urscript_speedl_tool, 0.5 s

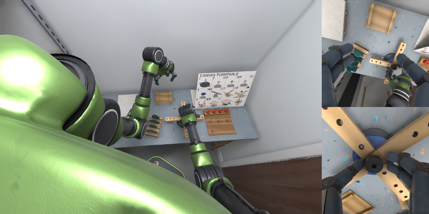R 180 889 373, 0 100 -2, -49 -2 -87, 38, tips 0 -28 146, 12 27 147, -12 27 147. L 23 644 517, -4 99 9, 98 2 22, 74, tips 0 46 145, 12 -45 147, -12 -45 147. Base. Camera 979, 0 89 46, 100 0 0

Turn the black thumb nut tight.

speedl(in_tool([-0.001, -0.002, 0.000, 0.01, -0.01, -0.36]), a=5) # right
rq_move(179) # right
set_thumb([0.000, 0.000, 0.000]) # right
set_index([0.000, 0.000, 0.000]) # right
set_middle([0.000, 0.000, 0.000]) # right
speedl(in_tool([0.000, 0.000, 0.000, 0.00, 0.00, 0.00]), a=5) # left
rq_move(106) # left
set_thumb([0.000, 0.000, 0.000]) # left
set_index([0.000, 0.000, 0.000]) # left
set_middle([0.000, 0.000, 0.000]) # left
set_base([0.000, 0.000, 0.000])
